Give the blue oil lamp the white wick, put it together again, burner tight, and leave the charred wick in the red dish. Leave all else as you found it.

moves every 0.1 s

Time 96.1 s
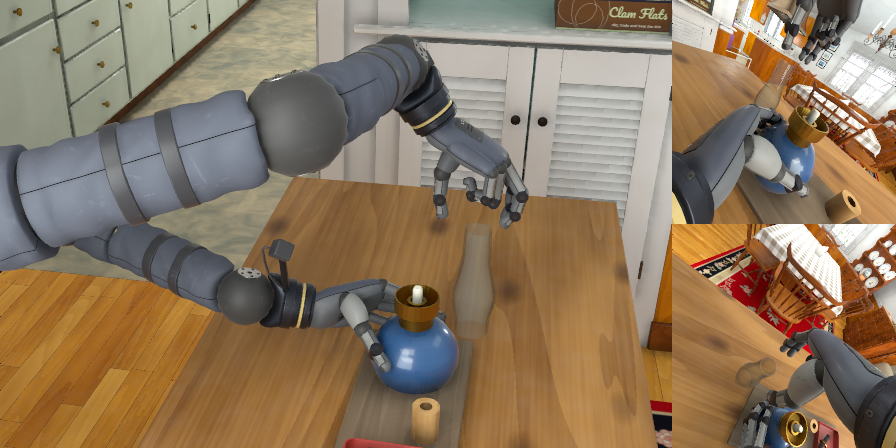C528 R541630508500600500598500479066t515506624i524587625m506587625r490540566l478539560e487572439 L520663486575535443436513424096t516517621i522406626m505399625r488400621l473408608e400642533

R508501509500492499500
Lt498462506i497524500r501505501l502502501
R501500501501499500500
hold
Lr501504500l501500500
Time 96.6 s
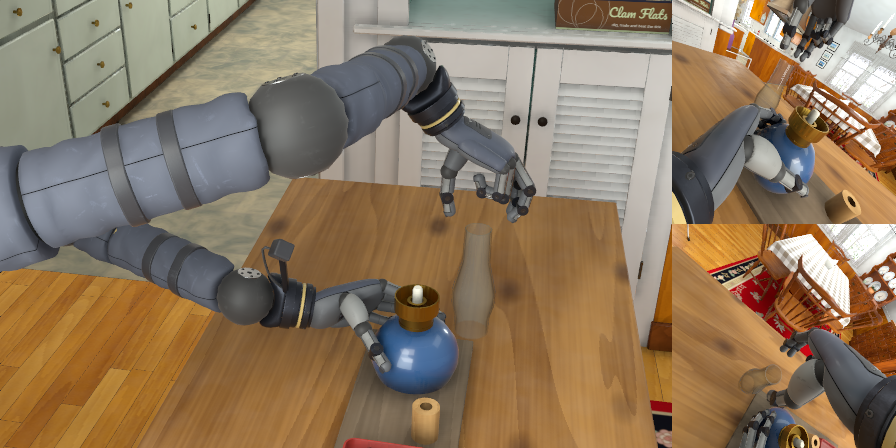C528 R543630512500600500599500490066t515506624i524587625m506587625r490540566l478539560e487573440 L520663486575534443437513424096t516516622i522406626m505399625r489400621l474408608e400642533

R500506500t500509500i500493500m500493500
R499518500t500513500i500488500m500488500
R499527499t500513500i500488500m500488500 Lt498462506r501505501l501502501
R500528499t500511500i500488500m500488500
R500522499t500509500i500488500m500488500
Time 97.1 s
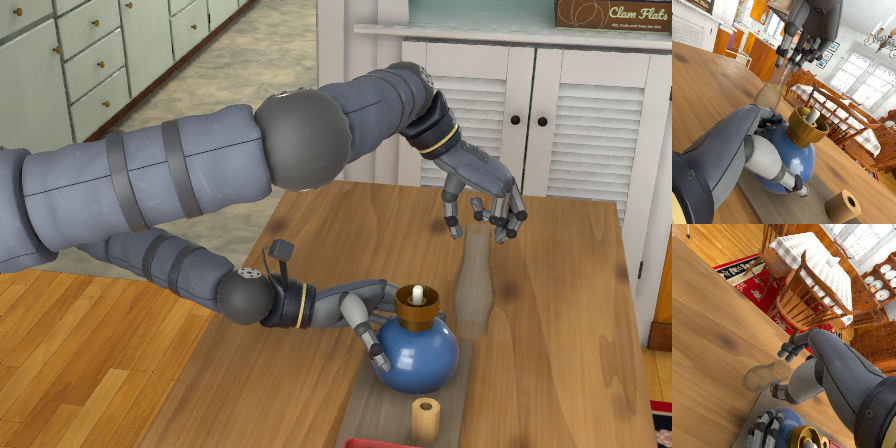C528 R543640511500600500599500490038t515520624i524573626m506573625r490540566l478539560e488577440 L520663486575534443436513424096t516516622i522405626m505399625r489400621l474407608e400642533

Rt500509500i500494500m500495500
R500503500t501498500i499499500m501500500
Rt501505499i499497499m500498499l501500499
Rt502513497i499492498m500493498r500500497l501500497
Rt502520495i499490497m499491497
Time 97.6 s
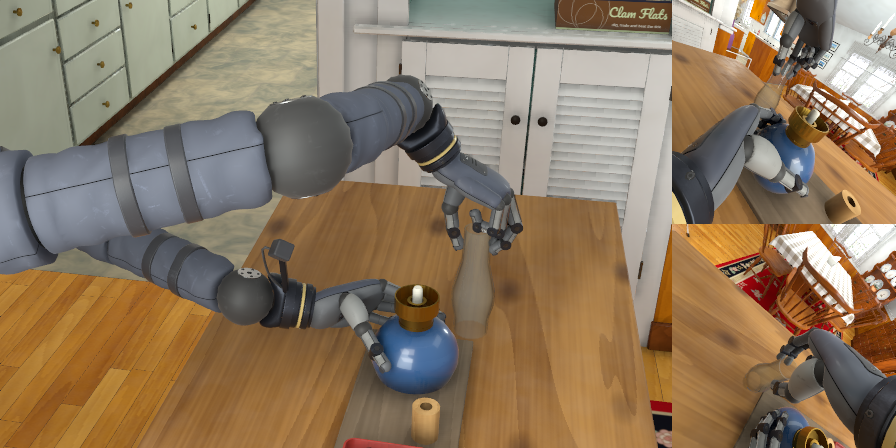C528 R543643511500600500599500490030t515523624i524568626m506568625r490540565l479539559e488578440 L520663486575534443437513424096t516516622i522405626m505399625r489400621l474407608e400642533

Rt502519495r500500497l501500497
Rt502520495i498489497m500491497r500500497l501500497
hold
Rm500491497r500500497l500500498
Rr500500497l500500498
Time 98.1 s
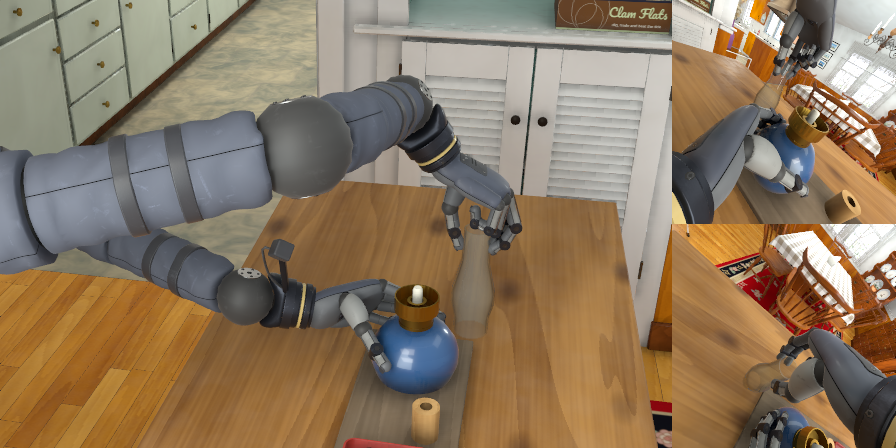C528 R543643511500600500599500490029t515524624i524568625m506567625r491540560l479539554e488578440 L520663486575534443437513424096t516516622i522405626m505399625r489400621l474407608e400642533

R500495500
R499484499
R499470498r499501498l500501499
R498458497
R497452496
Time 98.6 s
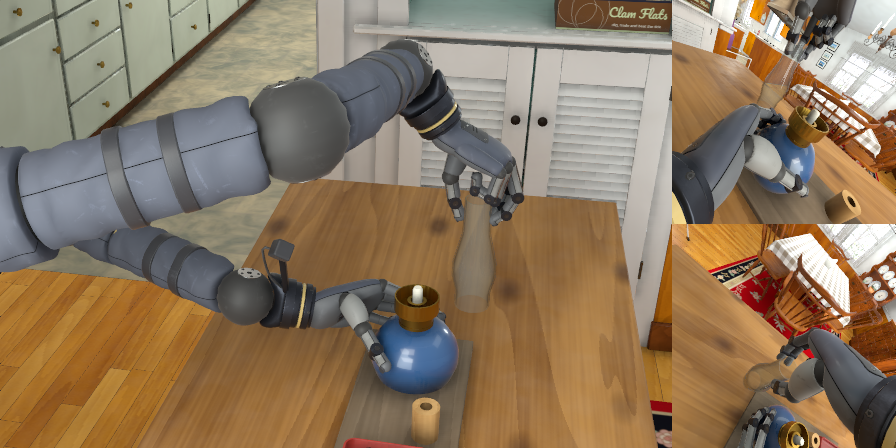C528 R542629510500600500599500490029t515524624i524568625m506567625r490541557l479540552e487573438 L520663486575534443437513424096t516516622i522405626m505399625r489400621l474407608e400642533

R497450496r500501499l500501499
R497453494500500501500
R494459489500500502500
R489468482500500503500t501520494r500502499l500501499
R484478475500500505500
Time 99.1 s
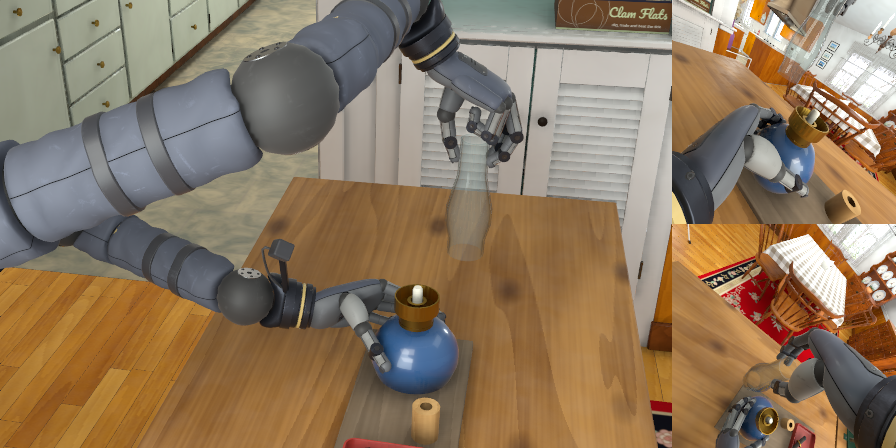C528 R538607504497600500599503490029t514524624i524568625m506567625r490542556l478541551e485564432 L520663486575534443437513424096t516516622i522405626m505399625r489400621l474407608e400642533

R480488469500500507500e497492467
R477496463501500508500
R477501462501500508500
R479504467500500507500
R485508477500500505500
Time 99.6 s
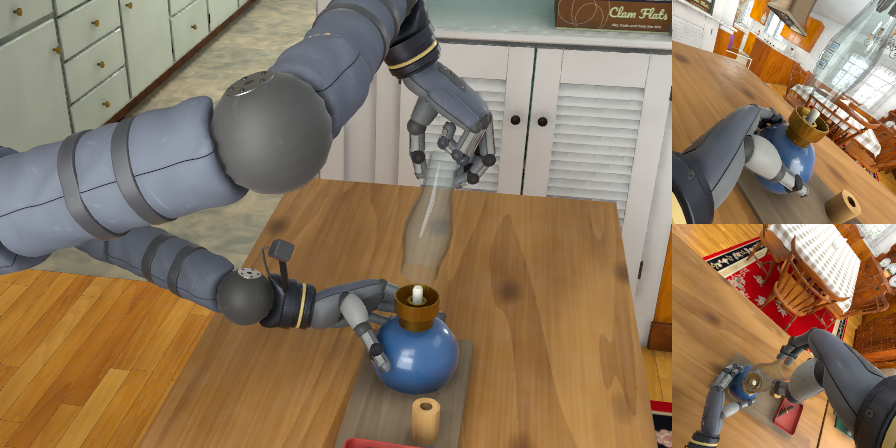C528 R526606486485599502598515490029t514524624i524568625m506568625r490543556l478542551e483564412 L520663486575534443437513424096t516516622i522405626m505399625r489400621l474407608e400642533

R493513490500500503500
R498515497
R500512500 Lr500505501
R501507500
R501505500
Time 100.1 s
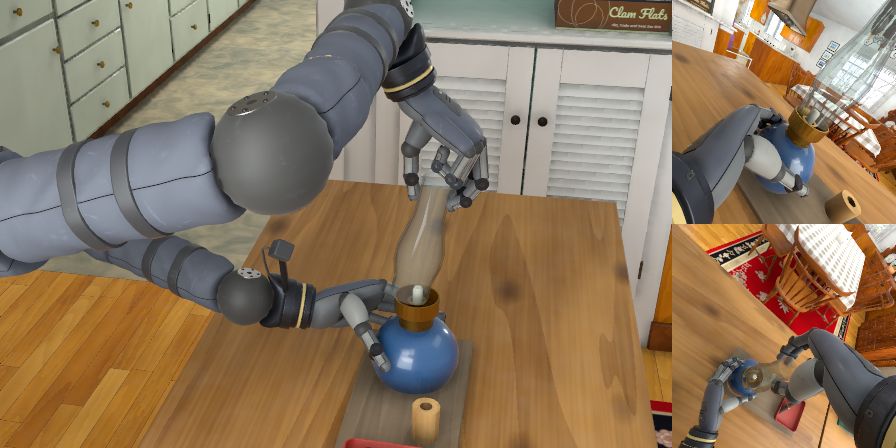C528 R525612484483599502598517490029t514524624i524568625m506568625r490543556l478542551e483566408 L520663486575534443437513424096t516516622i522405626m505399625r489400621l474407608e400642533

R503503500
R505502500
R505501500
R504501500500500499500
R501501500500500497500
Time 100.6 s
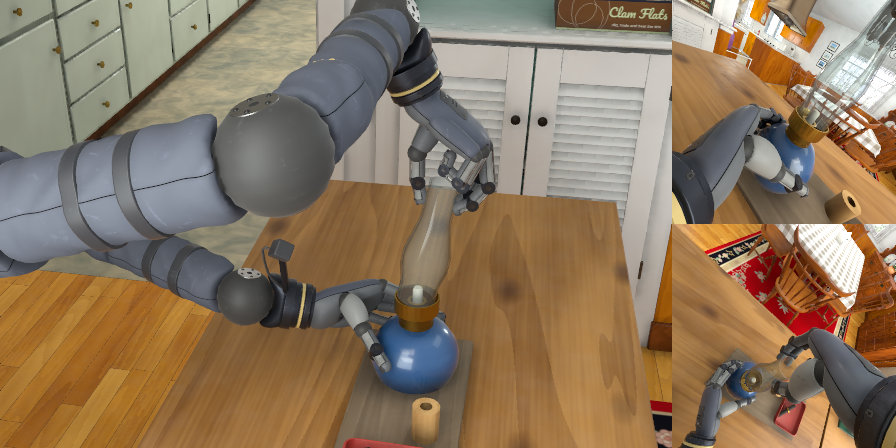C528 R527613484484599502598516490029t514524624i524568625m506568625r490543556l478542551e484567409 L520663486575534443437513424096t516516622i522405626m505399625r489400621l474407608e400642533

R494502500499500493500
R491502501499500493500
R495500501500500496500
hold
hold
hold
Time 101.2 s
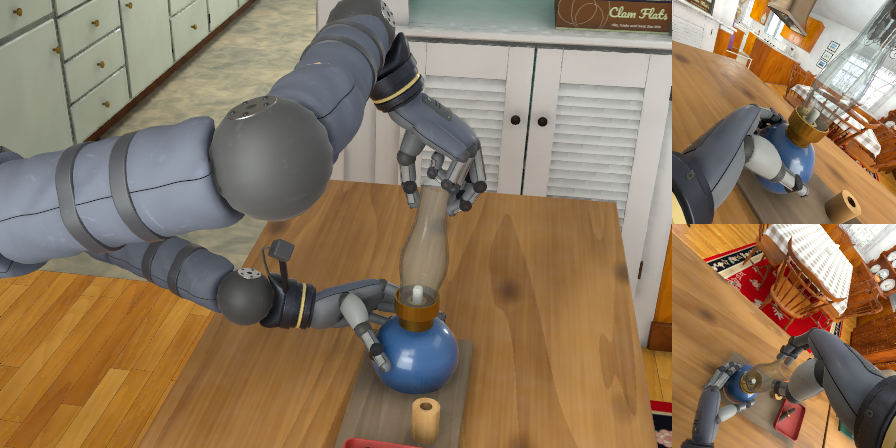C528 R525614484491600501599509490029t514524624i524568625m506568625r490543556l478542551e483567407 L520663486575534444437513424096t516516622i522405626m505399625r489400621l474407608e400642533

R494502501499500497500
R489505502499500494500
R489505501500500494500
R493504500500500496500
R497503500
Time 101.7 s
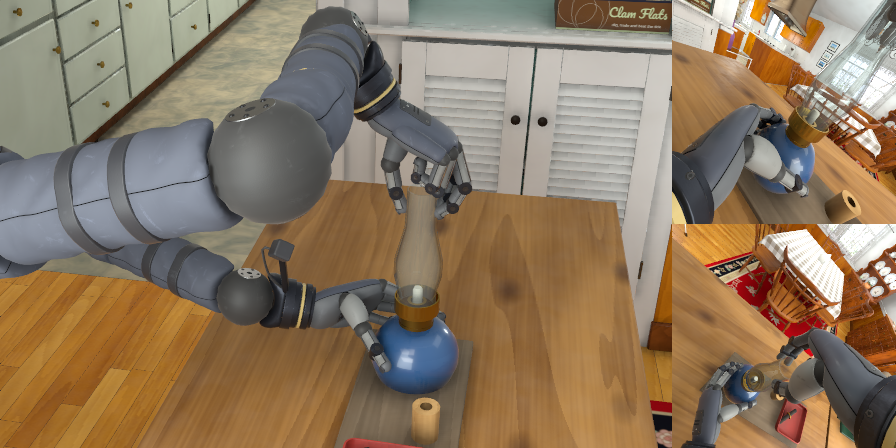C528 R521615484499600500599501490029t514524624i524568625m506568625r490543556l478542551e483567406 L520663486575534444437513424096t516516622i522405626m505399625r489400621l474407608e400642533

R499502500
hold
R500501500
Rt503519495i499489498
hold
Rt502515497i499492498m499493498 Lt499471506i498519500m501511500r500503500l500501500
R500501500500500500500t500505499i499497499m500498499 Lt499491503i499506501m500504500r500501500
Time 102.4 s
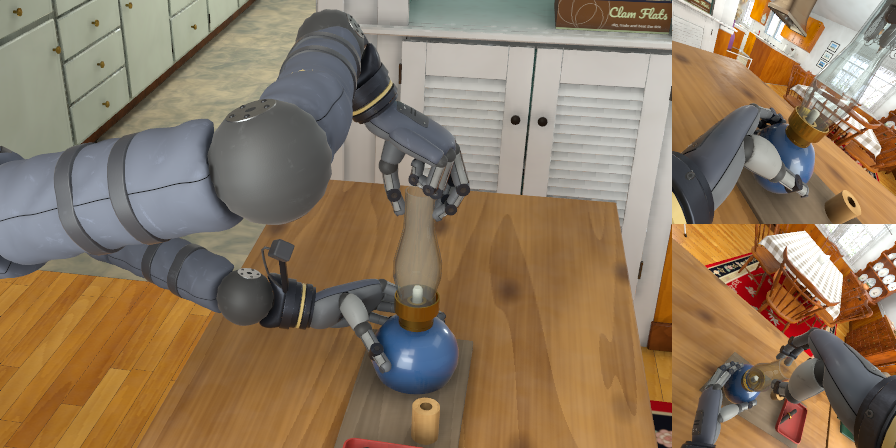C528 R521616484500600500599500490029t515524624i524568626m506567625r490543556l478542551e483567406 L520663486575534444437513424096t517517622i522405626m505399625r489400621l474407608e400642533

Rt499499500i500501500m500501500 Lt500501500i500499500m500499500r500499500l500499500
Rt500498500i500502500m500502500 Lt500502499i500498500m500498500r500498500l501500500
R500498500t500497500i500503500m500503500 L500501502t499502498i500497500m500497500r500497500l501499500
R500487500t500496500i500504500m500504500e497492501 Lt499503498i499499501m500496500r500496500l500496498
R500473500t500489500i500512500m500513500r500498504l500498504 L498499503t498508494i499482493m500487494r500486495l500486493
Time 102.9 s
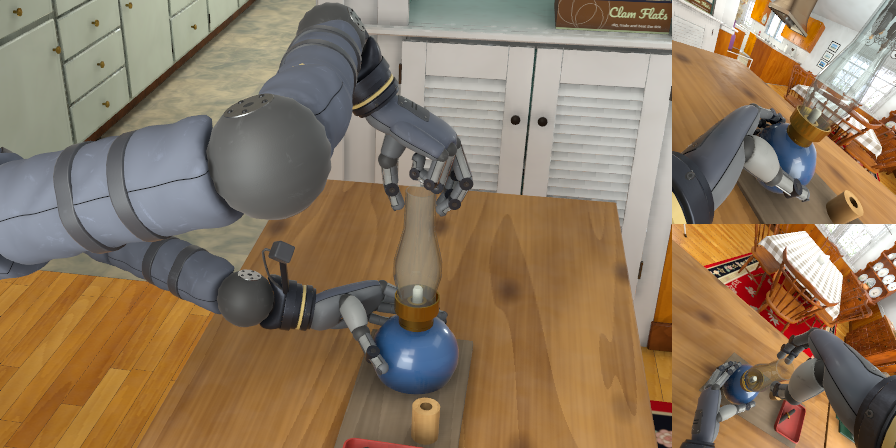C528 R521612484500600500599500490038t514519624i524573626m506572625r490543556l478542551e483566406 L520664486575534444437513423096t517522619i522401626m505394625r488395621l474404606e400642533

R497462499t501482500i500519500m500520500l500499503 L490493508t500515489i499475487m500481488r500479488l498476484
R492459495t501484500i500517500m500518500r500498507l501498505 L482488514t498514487i499480488m499485489r500483490l497477482e489501527
R480468486m500510500r500500504 L473483520t499507493i500487490m499489492e484500538
R471479477r500500502l500500502 L468480524t499499500i500494495r499495496e479500542
R471488476r500500502l500500502 L466479524e477498542
